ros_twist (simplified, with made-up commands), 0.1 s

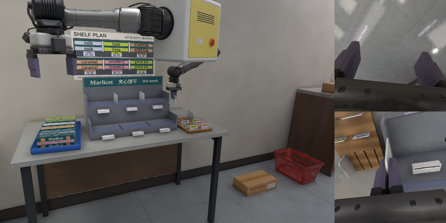R 290 -303 229, 0 -1 -100, 46 89 -1, 2. L 48 622 464, 0 0 -100, 0 -100 0, 94. Base. Camera -615 951 529, 59 -77 -25, -79 -61 3

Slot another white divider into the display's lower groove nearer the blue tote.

right_twist: {linear: {x: 0.109, y: 0.202, z: 0.034}, angular: {x: 0.00, y: 0.00, z: 0.00}}
right_gripper: {position: 0.000}
left_twist: {linear: {x: 0.000, y: 0.000, z: 0.000}, angular: {x: 0.00, y: 0.00, z: 0.00}}
left_gripper: {position: 0.094}
cmd_vel: {linear: {x: 0.000, y: 0.000}, angular: {z: 0.00}}
